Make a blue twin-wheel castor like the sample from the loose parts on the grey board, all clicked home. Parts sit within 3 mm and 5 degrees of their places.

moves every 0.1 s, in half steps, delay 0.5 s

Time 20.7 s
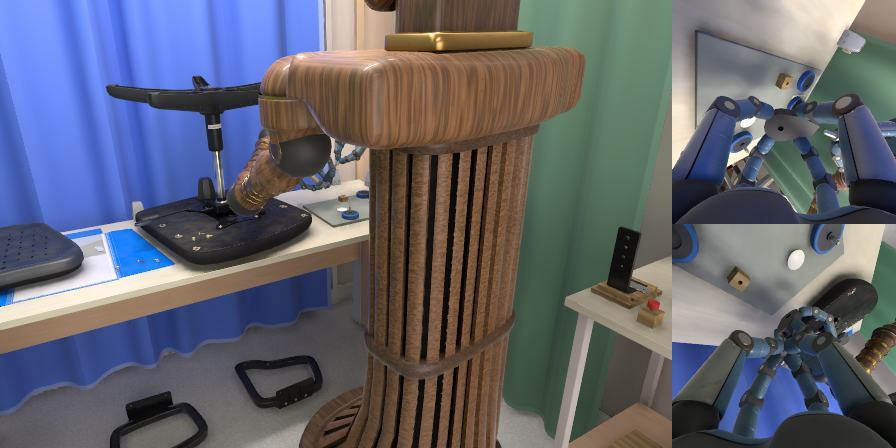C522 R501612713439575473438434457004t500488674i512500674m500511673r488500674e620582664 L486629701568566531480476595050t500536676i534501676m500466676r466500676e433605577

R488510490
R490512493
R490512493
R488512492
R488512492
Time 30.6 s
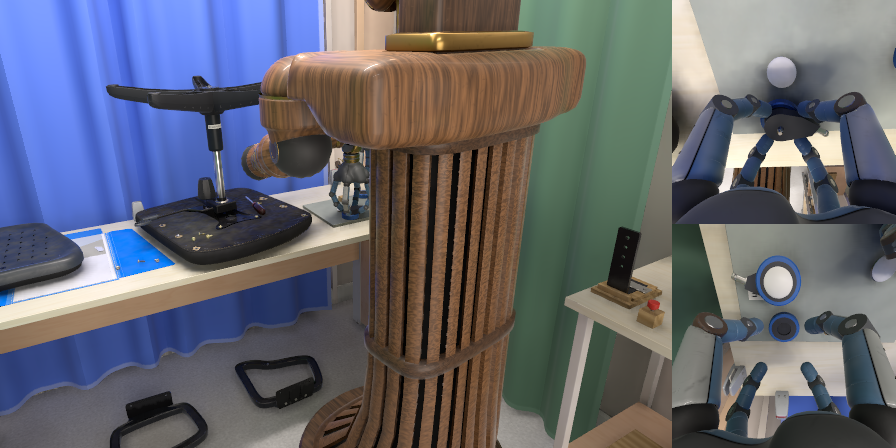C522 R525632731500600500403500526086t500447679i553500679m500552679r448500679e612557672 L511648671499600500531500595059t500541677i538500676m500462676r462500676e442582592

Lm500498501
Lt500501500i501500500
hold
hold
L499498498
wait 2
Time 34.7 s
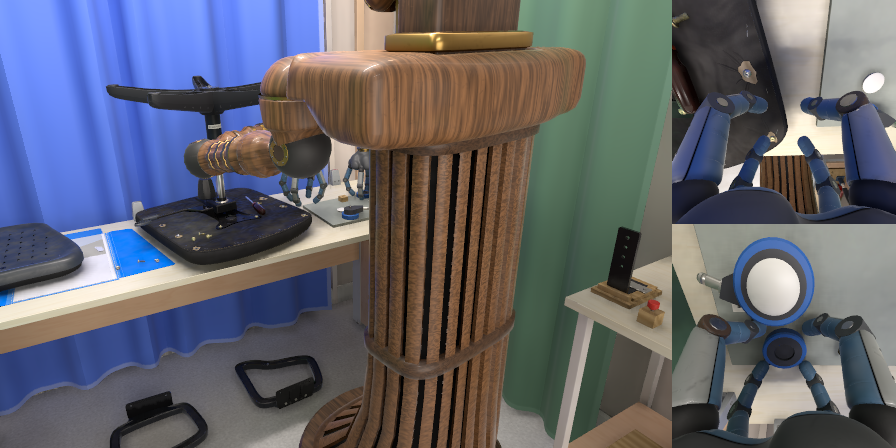C522 R526652731500600500404500526074t500454679i547500679m500547679r452500679e610567672 L468632657500600500531500595071t500545679i545500679m500455679r455500678e408575572

Rt500525488i464501481m500465482r536500481
hold
Rt500522489
hold
hold
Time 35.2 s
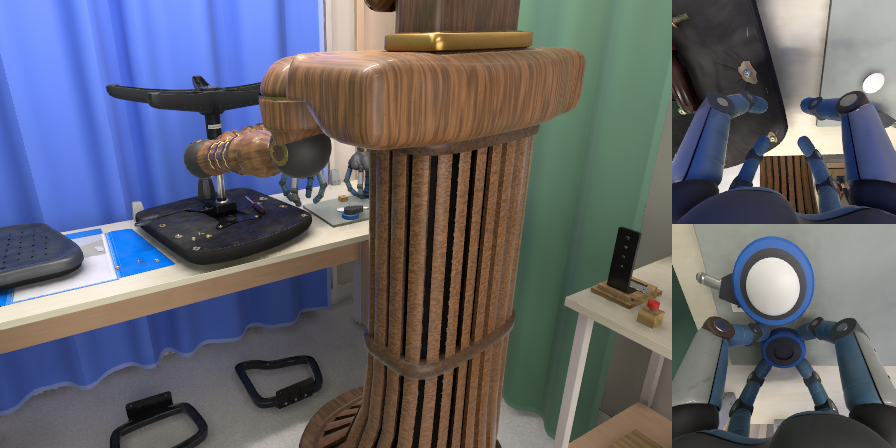C522 R526652731500600499404500526060t500460678i539500677m500539677r460500677e610567672 L468632657500600500531500595071t500545679i545500679m500455679r455500678e408575572

R499478498
R499458498
R501438498e499466504
R500426494e499462504
R494426479500502500500e501466502
R487440459500504500500e504474501
R480458435500506500500e506482500
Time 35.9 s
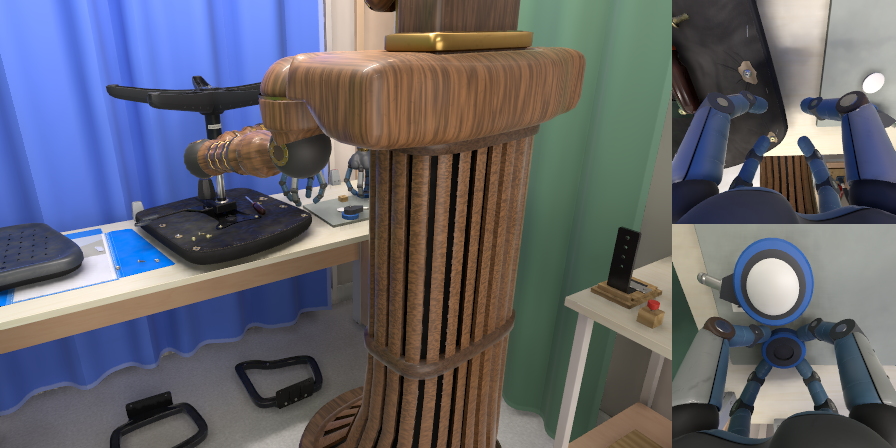C522 R525649731500600499404500526057t500462677i538500677m500538677r461500677e611565672 L468632657500600500531500595071t500545679i545500679m500455679r455500678e408575572

R474474413500510500500
R469482401498510499500
R468484399498510499500
R466488396498510499500e493498502
R466488396498510499500e486498504
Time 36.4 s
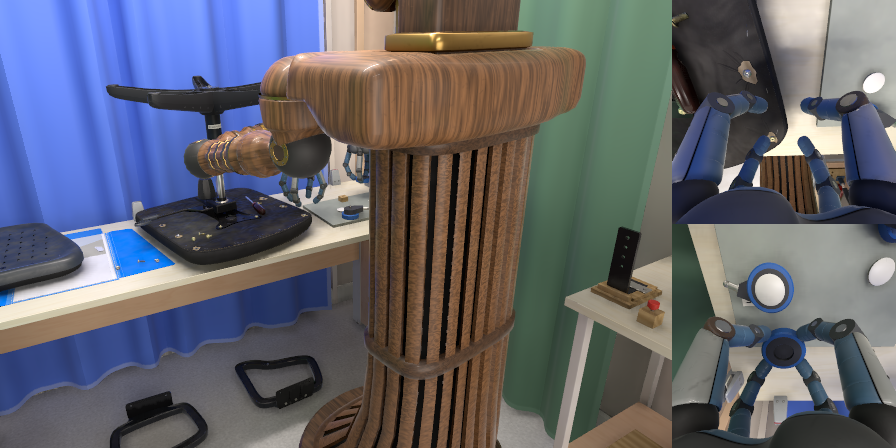C522 R523632725500600500404500528057t500462677i538500677m500538677r461500677e614556672 L468632657500600500531500595071t500545679i545500679m500455679r455500678e408575572

R468488397498510499500e484500506
R471490402498510499500e479506506
R475490422498508499500e481502507
R482492442498506501500
R489496467
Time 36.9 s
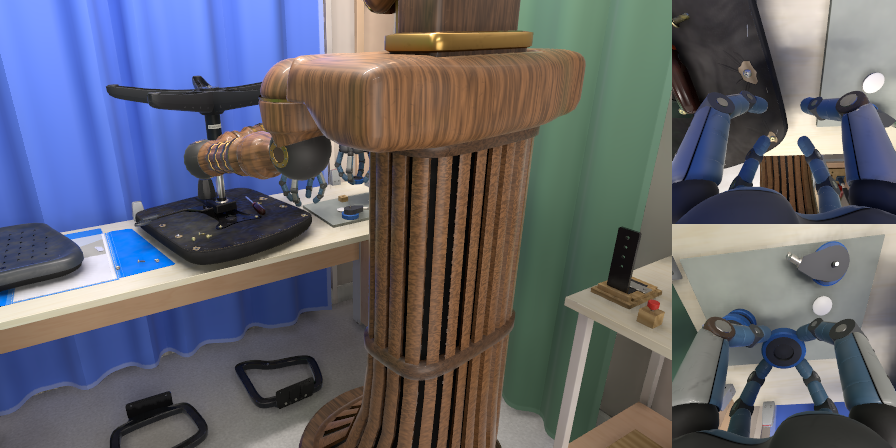C522 R514628698500600501407500538057t500462677i538500677m500538677r461500677e615554671 L468632657500600500531500595071t500545679i545500679m500455679r455500678e408574572

hold
hold
hold
R506518479
R513540462
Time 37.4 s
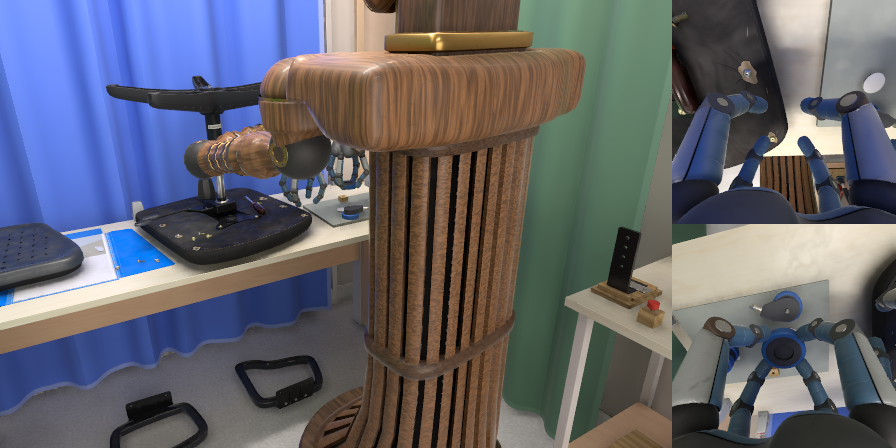C522 R507626678500600501411500545057t500462677i538500677m500538677r461500677e611554673 L468632657500600500531500595071t500545679i545500679m500455679r455500678e408575573

R512550466
R509550476e501530496
R506540487e499520498
R502528494500498500500 L499500498
R501518496
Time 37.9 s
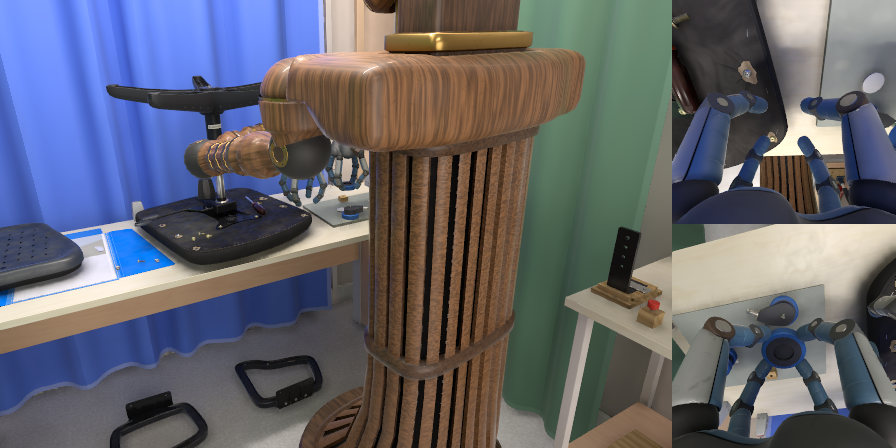C522 R508629674500600500411500545057t500462677i538500677m500538677r461500677e612558672 L468632657500600500531500595071t500545679i545500679m500455679r455500678e408575573

R499512498
R499508498
R501506498
R501502498
hold
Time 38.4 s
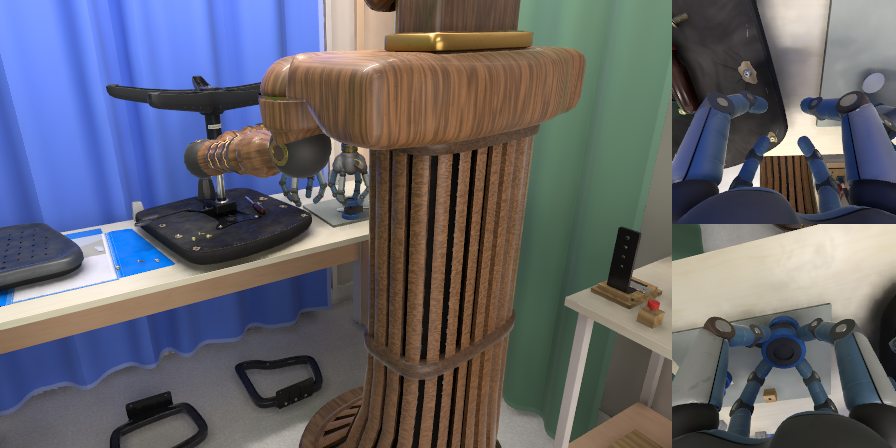C522 R510641670500600500410501544057t500462677i538500677m500538677r461500677e613563671 L468633657500600500531500595071t500545679i545500679m500455679r455500678e408575572

hold
R501504498
R501512498
R501514498
R501520498
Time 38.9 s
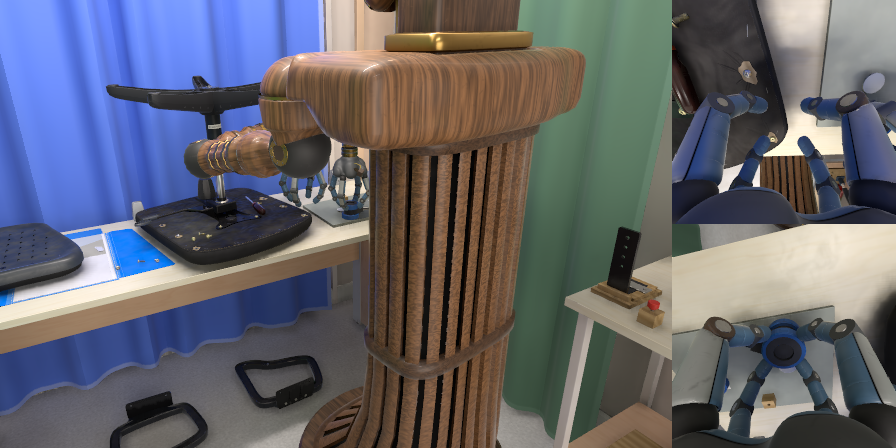C522 R510643671500600500410500544057t500462677i538500677m500538677r461500677e613564671 L468632657500600500531500595071t500545679i545500679m500455679r455500678e408575572

R501524498
R501524498
R501524498
R501522498
R501514498
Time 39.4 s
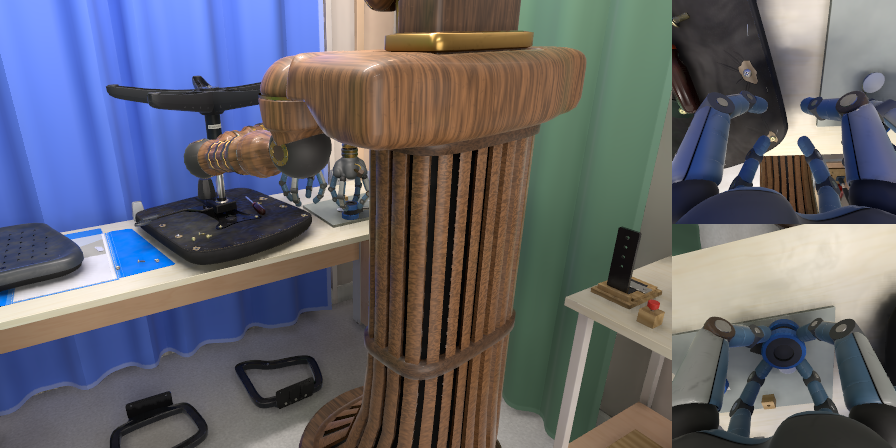C522 R510644670500600500410500544057t500462676i538500676m500538676r461500676e613565671 L468632657500600500531500595071t500545679i545500679m500455679r455500678e408575572

R501504498
R501494498
R501486496e499488502
R501484496
hold
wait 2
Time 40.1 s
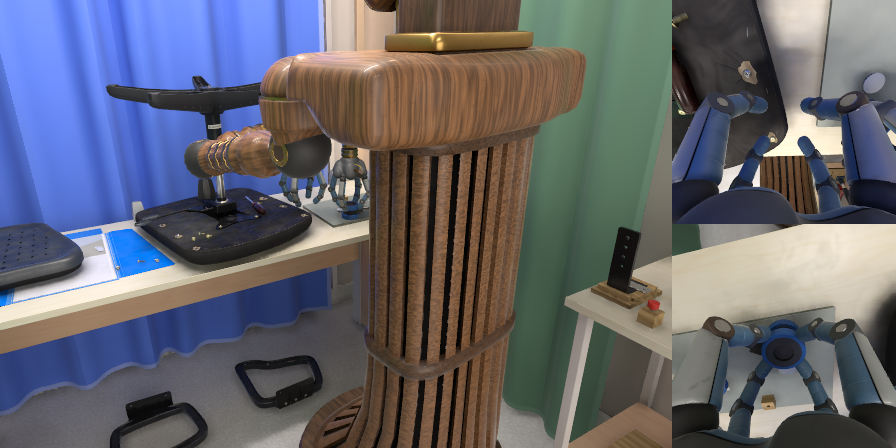C522 R510643671500600499410501544057t500461676i538500677m500538676r461500676e613565671 L468633657500600500531500595071t500545679i545500679m500455679r455500678e408575573

R499504498
R499510498t500521491i468500484m499469484r532500484
R499508498t500518493i472500487m499473487r528500487
R501502498t500513495i480500492m500480492r520500492
Rt500505498i493500498m500493498r507500498
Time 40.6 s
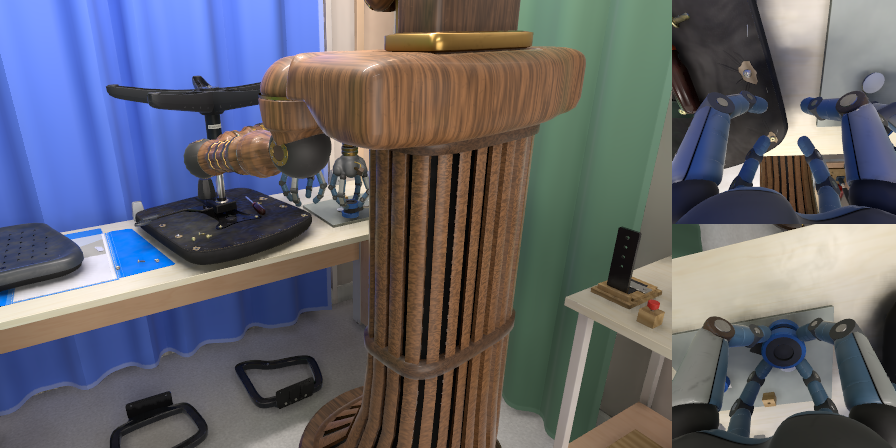C522 R510642670500600500410500544057t500461676i538500677m500538676r461500676e613563671 L468632657500600500531500595071t500545679i545500679m500455679r455500678e408575572

Rt500500499i500501500m500501500r500501500
Rt500499500i501500500r499500500
Rt500499500i501500500m500501500r499500500
Rt500498500i501500500m500501500r498500500
Rt500497500i503500500m500503500r497500500
Ri503500499
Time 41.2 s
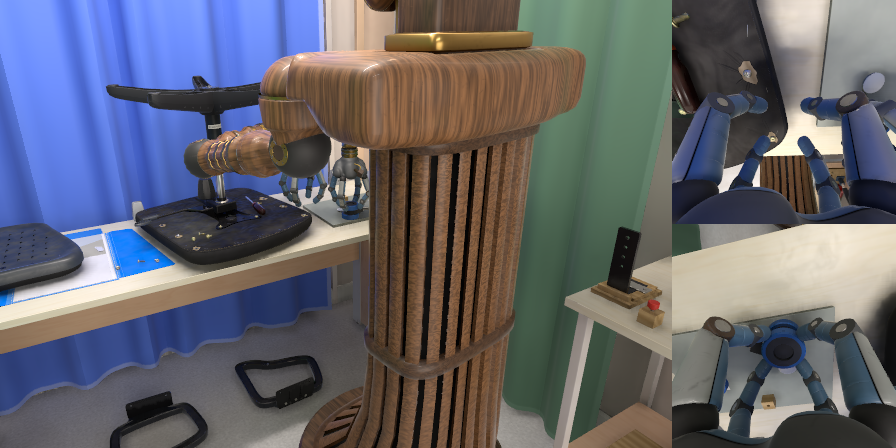C522 R510643670500600500410500544061t500460677i540500677m500540677r459500677e613564671 L468632657500600500531500595071t500545679i545500679m500455679r455500678e408575572

Rt500499499i502500499
Rt500498501i504500501m500503501r497500501
Rt500497501i504500501m500504501r496500501
Rt500496502i504500502m500504501
Rt500497501i503500501m500503501r497500501
Rm500502501
hold
R499496498
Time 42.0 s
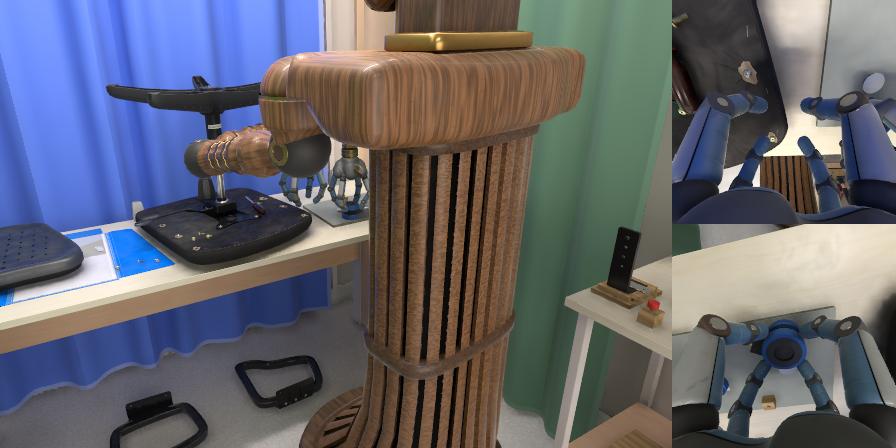C522 R510644671500600500410500544069t500456677i544500677m500544678r455500678e613565671 L468632657500600500531500595071t500545679i545500679m500455679r455500678e408575572

R499484498t500499500i501500500
R501470498i500501500m500499500r501500500
R497462503t500500501
R492458512500498500500t500502500i498500500m500497500r503500500
R486462525500492500500t500504500i496500500m500496500r504500500
R478470537500490500500t500505500i496500500m500495500r505500500e474480509
R474482544500490500500t500505500i496500500m500495500r505500500e470486510
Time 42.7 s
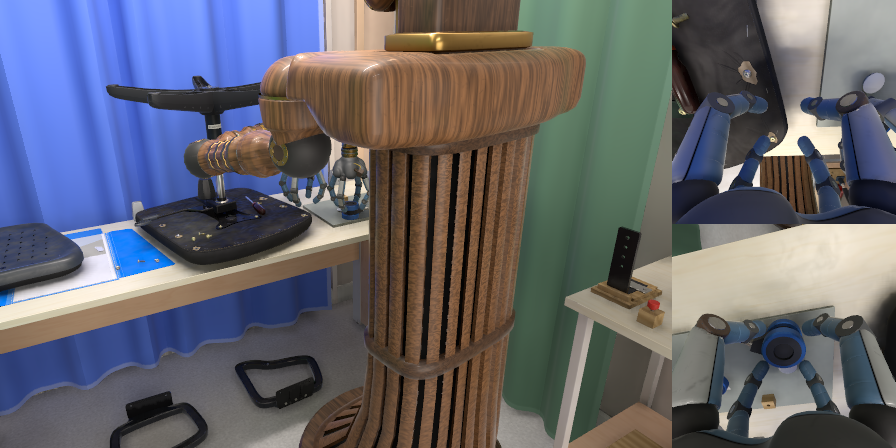C522 R510641671500600500410500544077t500452678i548500679m500548679r452500679e613563671 L468632657500600500531500595071t500545679i545500679m500455679r455500678e408575572

R474492546500488500500t500505500i496500500m500495500r505500500e468494509
R480498538502490501500t500505500i496500500m500495500r505500500
R486498527502494501500t500504500i496500500
R492498512502496501500t500501500i499500500m500499500r501500500
Rt500505498i492500498m500491497r509500497
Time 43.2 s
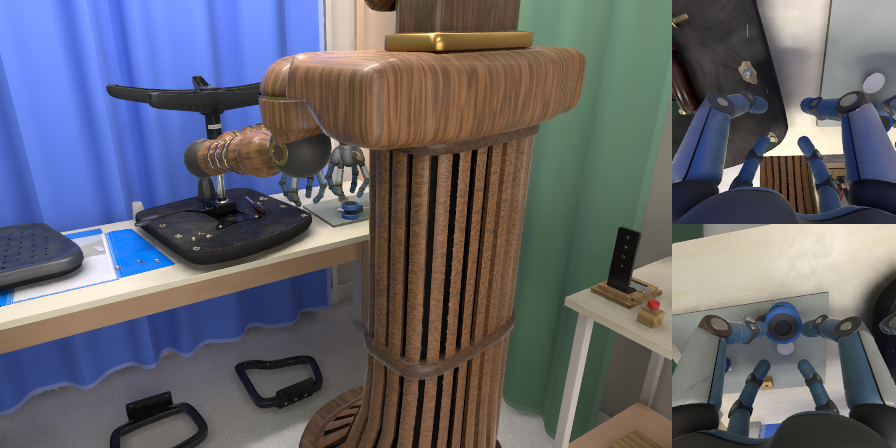C522 R506632678500600499408500539068t500456679i545500679m500543679r457500679e609558673 L468632657500600500531500595071t500545679i545500679m500455679r455500678e408575572

Rt500501500i499500500m499500500r501500500
Rt500503499i496500499m500496499r504500499
R501502498t500499501i500500501m500503501r497500501
R500524500i500500501m500502501r498500501
R500550500i500500501m500502501
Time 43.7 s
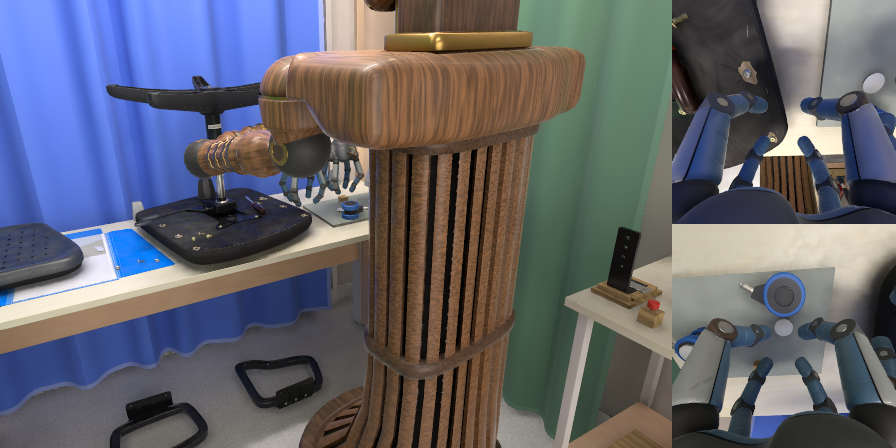C522 R502632686500600500405500532055t500462678i539500678m500537678r463500678e605557674 L468632657500600500531500595071t500545679i545500679m500455679r455500678e408575572

R501564498t500502499i497500499m500497499r503500499e494534498
R501566498t500499500i500499500m499500500r501500500
R499554498t500503499i495500498m500495498r505500498
R501538498t500500501i500500501m500501501r499500501
R501526496t500503499i495500498m500495498r505500498
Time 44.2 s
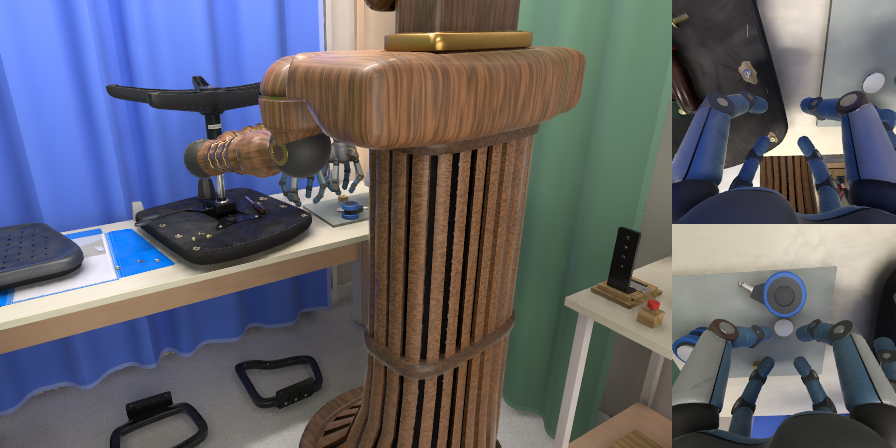C522 R502636687500600500405500532054t500463679i537500679m500536679r464500679e605561674 L468632657500600500531500595071t500545679i545500679m500455679r455500678e408575572

R501516498t500508497i489500496m500488496r512500496
R499506498t500499501i502500501m500502501r498500501
R499502498
Rt500494503i508500503m500509503r491500503
Rt500498502i501500502m500501502r499500502
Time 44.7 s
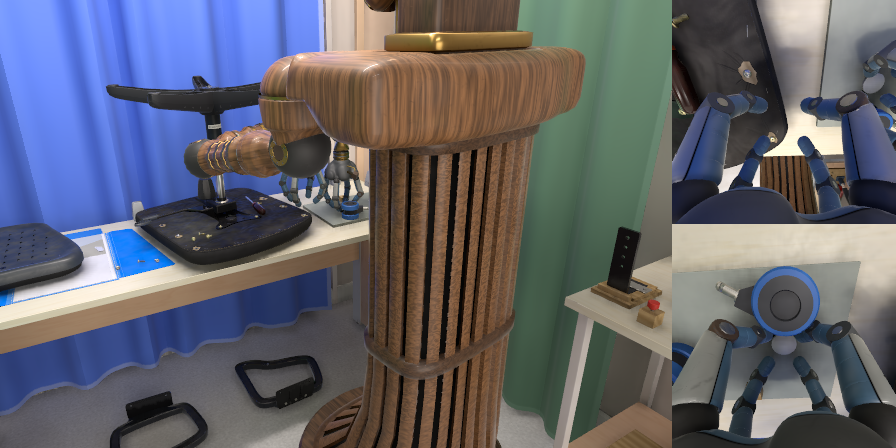C522 R502651687500600500405500532050t500465678i534500678m500534678r466500678e605569673 L468632657500600500531500595071t500545679i545500679m500455679r455500678e408575572

Rt500502499i495500498m500495498r505500498
Rt500513494i479500490m500479490r521500490
Rt500523488i466500481m500466481r534500481
Rt500519491i474500486m500475486r526500486
Rt500511495i483501492m500486494r517500492
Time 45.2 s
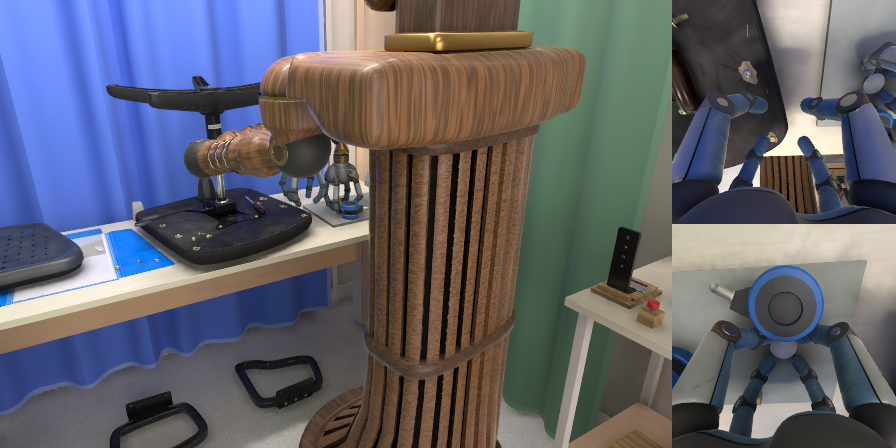C522 R502652687500600500405500532046t500467678i533500678m500533678r467500678e605569673 L468632657500600500531500595071t500545679i545500679m500455679r455500678e408575572

Ri485501492m500487493
Ri484501491m500486492r516500491
Rt500507496i483501490m500485491r517500490
Rt500508496i482501490m500484491r518500490
Rt500509495i481501489m500483490r519500489
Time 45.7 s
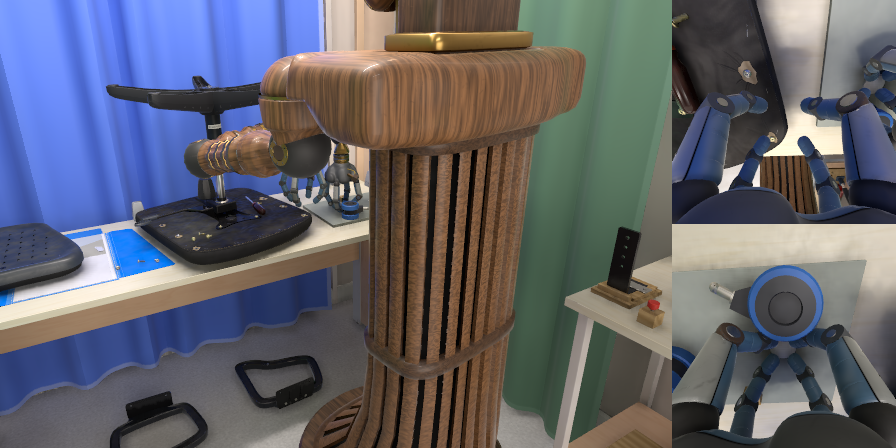C522 R502652687500600500405500532024t500478674i524499675m500521674r477500674e605569673 L468632657500600500531500595071t500545679i545500679m500455679r455500678e408575572

Ri480501488m500482489r520500488
Rt500510494i479501487m500481488r521500487
Rt500511494i478501487m500480488r522500487
Ri477501486m500479487r523500486
Rt500512493i476501485m500478486r524500485
R501504496t500513492i475501484m500477485r525500484
R501490496t500514492i474501483m500476484r526500483
R501472498e497482503
R499446498t500515491i472502482m499475483r527499482e496468505
R499428496e496466505
R503428489e503468503
R510432480e510466501
